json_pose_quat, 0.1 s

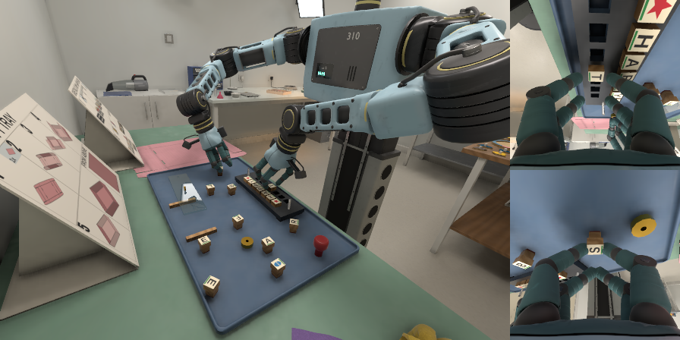R 380 -168 44, -38 19 -91, -44 -90 0, 13, tips 19 -14 130, 19 15 131, -19 6 127, -19 -4 127. L 306 -14 50, 2 -42 -91, 100 4 0, 29, tips 18 22 131, 19 -24 131, -19 -23 131, -19 23 131. Base. Camera 671 471 374, -49 -75 -44, -85 52 6
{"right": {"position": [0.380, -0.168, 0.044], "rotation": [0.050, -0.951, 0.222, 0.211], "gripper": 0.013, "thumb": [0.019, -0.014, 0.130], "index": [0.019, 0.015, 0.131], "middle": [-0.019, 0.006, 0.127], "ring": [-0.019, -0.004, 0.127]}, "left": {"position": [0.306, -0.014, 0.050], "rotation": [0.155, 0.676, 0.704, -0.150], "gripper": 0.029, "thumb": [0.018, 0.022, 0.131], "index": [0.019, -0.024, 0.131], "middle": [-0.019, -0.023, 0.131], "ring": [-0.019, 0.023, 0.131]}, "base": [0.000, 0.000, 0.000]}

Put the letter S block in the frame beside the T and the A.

{"right": {"position": [0.381, -0.169, 0.044], "gripper": 0.000, "thumb": [0.019, 0.004, 0.122], "index": [0.019, -0.015, 0.115], "middle": [-0.019, -0.012, 0.117], "ring": [-0.019, 0.014, 0.116]}, "left": {"position": [0.309, -0.012, 0.069], "rotation": [0.153, 0.685, 0.696, -0.152], "gripper": 0.035, "thumb": [0.018, 0.028, 0.132], "index": [0.019, -0.023, 0.131], "middle": [-0.019, -0.022, 0.131]}}
